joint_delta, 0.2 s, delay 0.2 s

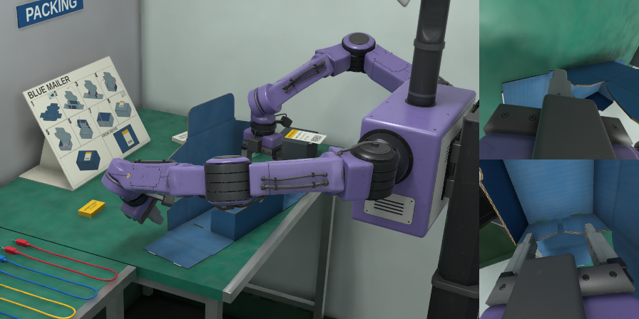R joints 106 29 69 103 -53 -88 14, 465 -64 91, 1 0 -100, 99 -14 1, 82. L joints 92 46 67 67 -18 -75 17, 599 233 52, 0 -63 -78, -11 -78 62, 0. Torso joints 706. Base. Camera -329 1572 929, 43 -81 -40, -88 -48 4

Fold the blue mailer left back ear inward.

R487497494493490508496501 L501588501688411683498500 T499 B500500500
